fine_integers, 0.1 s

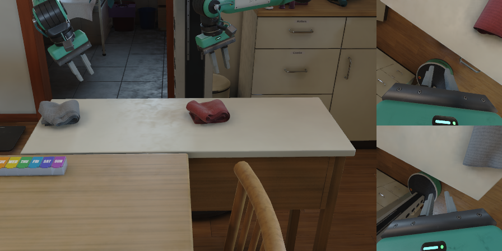R 564 -428 885, -18 33 -93, 42 -82 -38, 28. L 554 -2 886, -7 25 -97, 28 -93 -26, 28. Base. Camera 1827 -264 1377, -87 11 -48, 12 99 1
56394,-42770,88477,-26846,-6514,1447,2792,55440,-175,88630,-28505,-4154,447,2825,0,0,0

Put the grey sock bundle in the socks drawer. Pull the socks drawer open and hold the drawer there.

57106,-43079,88394,-27262,-5334,1416,3392,55420,-464,88209,-28451,-2938,8,3225,-9,2,0
